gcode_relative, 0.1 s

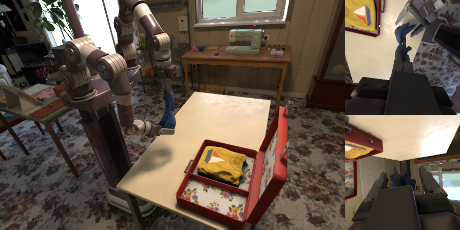R 415 -49 175, 41 76 -51, -90 43 -8, 79. L 422 -3 375, -1 0 -100, -100 -3 1, 6. Base. Camera 854 -727 770, -42 73 -54, 89 44 -11

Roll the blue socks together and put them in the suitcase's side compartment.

T1 G91 G1 X0.0 Y0.7 Z-0.4 A-0.2 B-0.2 C0.0 S79.0
T2 G91 G1 X0.0 Y0.0 Z0.0 A0.0 B0.0 C0.0 S4.1
